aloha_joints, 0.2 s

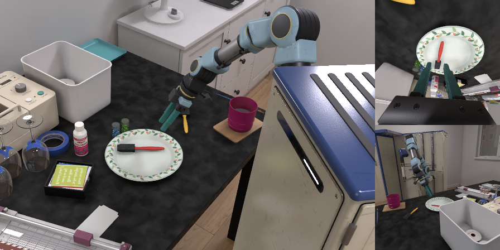R joints 98 31 33 114 20 28 -88, 420 -591 112, 48 -5 -88, 1 100 -4, 32. Torso joints 574. Camera 640 564 1032, -20 -76 -62, -98 19 8
[1.717, 0.548, 0.579, 1.996, 0.355, 0.482, -1.536, 0.39, 0.574]

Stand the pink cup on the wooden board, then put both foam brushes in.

[1.651, 0.601, 0.553, 1.988, 0.365, 0.446, -1.468, 0.39, 0.574]
